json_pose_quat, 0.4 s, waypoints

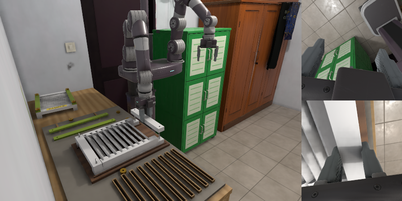R 376 -311 118, -1 0 -100, 0 100 0, 35. L 328 210 354, 0 0 -100, -71 -70 0, 94. Base. Camera 1099 -792 592, -75 53 -39, 59 81 -2
{"right": {"position": [0.376, -0.311, 0.118], "rotation": [0.004, -0.001, -1.000, 0.000], "gripper": 0.035}, "left": {"position": [0.328, 0.210, 0.354], "rotation": [0.002, 0.923, -0.385, 0.000], "gripper": 0.094}, "base": [0.000, 0.000, 0.000]}

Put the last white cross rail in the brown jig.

{"right": {"position": [0.375, -0.311, 0.108], "rotation": [0.001, -0.001, -1.000, 0.000], "gripper": 0.025}, "left": {"position": [0.327, 0.210, 0.354]}}
